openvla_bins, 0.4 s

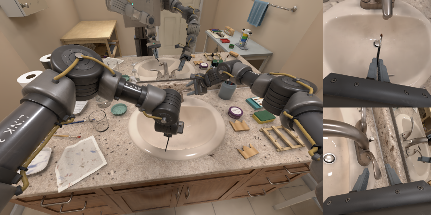R 163 -107 841, -48 20 85, -9 -98 18, 45. L 45 96 658, 13 23 97, 97 16 -16, 5. Base. Head -5 44. Camera 1463, 0 -71 -70

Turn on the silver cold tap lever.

128 128 128 128 128 128 0 128 128 128 128 128 128 0 128 128 128 128 128
